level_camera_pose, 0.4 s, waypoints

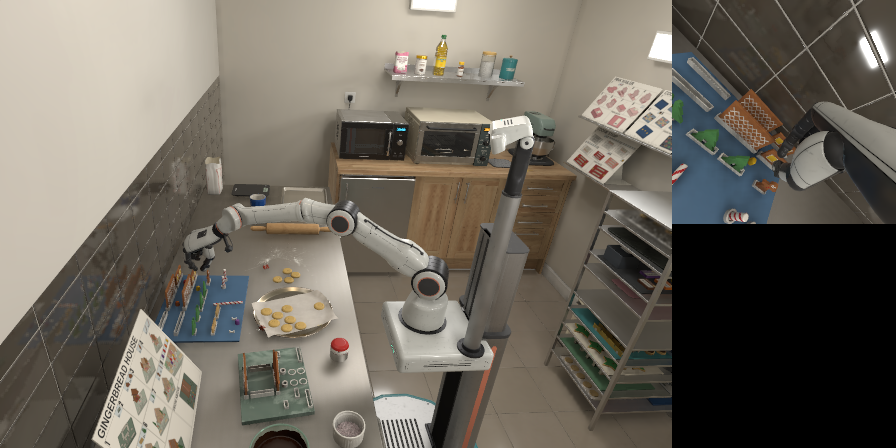R -478 990 1472, -12 97 23, -99 -8 -14, 0, tips 22 51 175, 23 79 176, 9 62 102, -14 57 91, -30 56 82. Base. Camera 1100, 3 46 89, 100 -6 0
R381748618488597523401492486000t500500500i500500500m500500500r500500500l500500500 B500500500

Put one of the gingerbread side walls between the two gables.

R371750628485595529401486494005t500496501i499507502m499500504r500500503l500500503 B499500500
